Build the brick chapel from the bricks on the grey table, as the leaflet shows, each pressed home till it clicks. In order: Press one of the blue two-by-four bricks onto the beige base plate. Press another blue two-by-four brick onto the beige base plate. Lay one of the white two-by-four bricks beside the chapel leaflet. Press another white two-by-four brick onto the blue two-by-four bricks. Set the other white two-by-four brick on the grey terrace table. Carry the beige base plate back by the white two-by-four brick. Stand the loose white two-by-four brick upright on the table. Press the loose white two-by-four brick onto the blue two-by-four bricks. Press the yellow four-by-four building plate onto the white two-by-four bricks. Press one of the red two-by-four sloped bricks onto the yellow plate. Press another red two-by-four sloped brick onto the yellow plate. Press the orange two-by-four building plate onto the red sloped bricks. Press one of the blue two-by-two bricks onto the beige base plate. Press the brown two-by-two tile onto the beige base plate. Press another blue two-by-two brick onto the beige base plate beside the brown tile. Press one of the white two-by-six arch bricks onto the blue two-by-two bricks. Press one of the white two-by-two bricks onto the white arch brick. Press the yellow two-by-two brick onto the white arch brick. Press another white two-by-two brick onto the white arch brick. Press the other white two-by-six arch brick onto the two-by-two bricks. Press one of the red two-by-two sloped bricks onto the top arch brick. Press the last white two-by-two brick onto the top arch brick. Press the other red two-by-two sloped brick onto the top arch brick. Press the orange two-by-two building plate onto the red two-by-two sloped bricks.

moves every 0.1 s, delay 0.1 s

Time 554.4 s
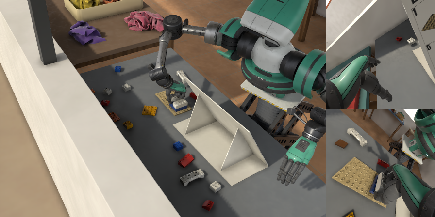C539 R518789621499600500587501550031t515518623i513584624m506545563r490543555l478542551e515725684 L616762485501600500572499570096t515512623i521394624m504394625r487393622l472396602e703755526

Rt500486501i501509501m500498505r500499502l501497503
Rm500498508r500500505l501498505
Rt500493501i501502501m500499508r500499504l501499503
R500499500i501497500m500500506r500499507l500501504
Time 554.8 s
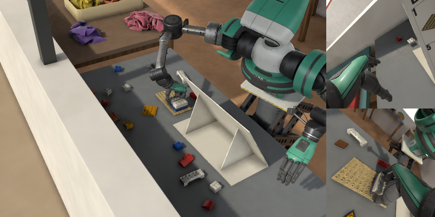C539 R518789621499600500587501550046t515507624i514593625m506543568r490542558l478540553e515725684 L616762485501600500572499570096t515512623i521394624m504394625r487393622l472396602e703755526

R500492500i501495500l500499504
R500485500t500504500i501498500m500500502r500499505l500499504
R503481499t500510500i500494500l501499503
R505481498500500499500t500512500i500489500
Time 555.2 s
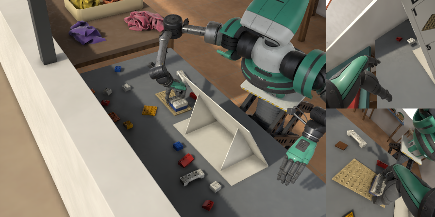C539 R518786621499600500587501550046t515505624i515589625m506543574r490540565l478539558e516725684 L616762485501600500572499570096t515512623i521394624m504394625r487393622l472396602e703755526

R504488499t500512500i500487500
R501496499t500509500i500488500
Rt501509499i501490499m500500499r500500499l500500499
Rt500497500i500499500m500501500r500501500l500501500
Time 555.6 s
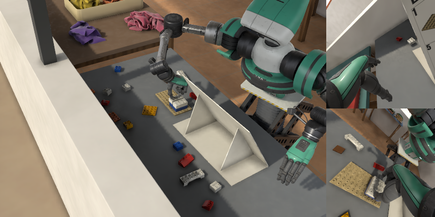C539 R520780621500600500587500550026t515519624i515576625m506543574r490540566l479539560e516724685 L616762485501600500572499570096t515512623i521394624m504394625r487393622l472396602e703755526

Rt500501500i500497500r500501500l500500501
Rt500504500i500494500r500501500l501500500
Rt502523494i503477494m500500498r500500498l500500498
Rt500502500i500499500m500499500r500499500l500500499
